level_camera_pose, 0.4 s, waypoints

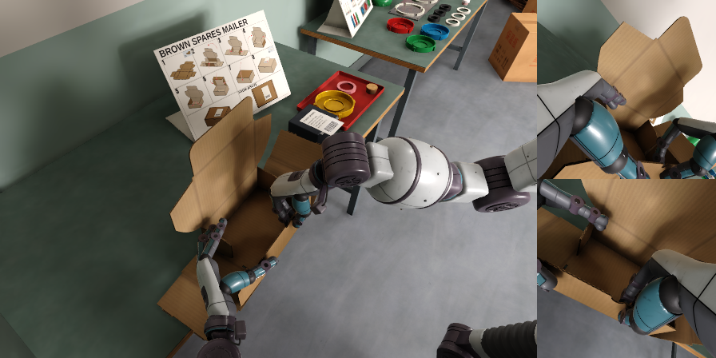R 56 692 503, 10 99 -6, -81 12 57, 0, tips 21 49 152, 31 66 153, 6 67 154. L -55 673 424, 55 13 82, 81 15 -57, 119, tips 23 14 152, 30 -128 154, 8 -132 154. Base. Camera 1540, 0 74 68, 100 0 0
R514673376510599494419512557000t500500500i500500500m500500500 L486668356555513582581515443119t500500500i500500500m500500500 B500500500

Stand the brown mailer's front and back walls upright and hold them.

R514673376510599494419511557000t503521492i498488495m500492496 L486672356554513583579525445119t498500500i500498500m492505501
